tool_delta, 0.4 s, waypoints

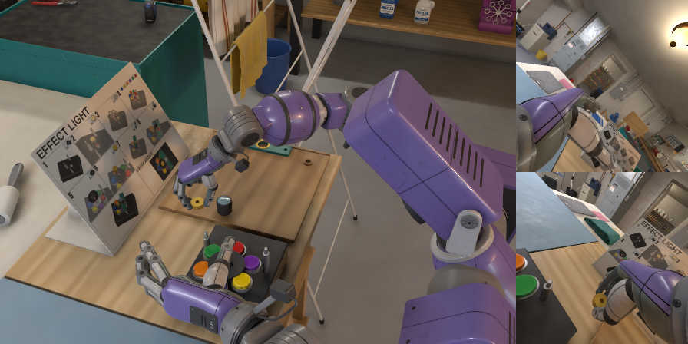R -141 861 926, -1 100 1, -100 -1 -3, 22, tips 15 29 124, 24 65 125, 6 66 125, -10 42 56. L -102 582 533, -15 8 98, 99 3 15, 96, tips 15 12 123, 21 -106 124, 4 -106 125, -13 -107 122. Base. Camera 986, 0 64 77, 100 1 0

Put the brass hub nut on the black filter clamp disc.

R611456457500501462485t501516495i499492498m500491497r500499500 L500500500500500500500 B500500500
